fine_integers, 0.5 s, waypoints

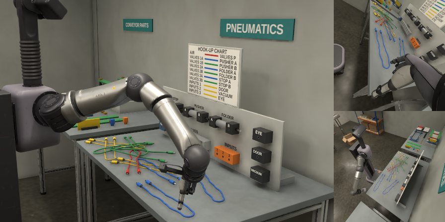R 281 -513 960, -13 16 -98, 76 65 0, 61, tips 13 -11 103, 13 89 104, 5 37 63, -9 34 56. Base. Camera -461 -1300 1488, 64 74 -23, 76 -65 1
28148,-51295,96028,-12343,-26791,-1290,6070,1269,-1059,10322,1283,8878,10389,473,3663,6270,-870,3355,5606,0,0,0

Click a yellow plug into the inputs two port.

28345,-51294,95979,-12329,-26744,-1313,6042,1255,-1030,10331,1279,8892,10416,472,3662,6260,-868,3355,5596,5860,-7985,2580
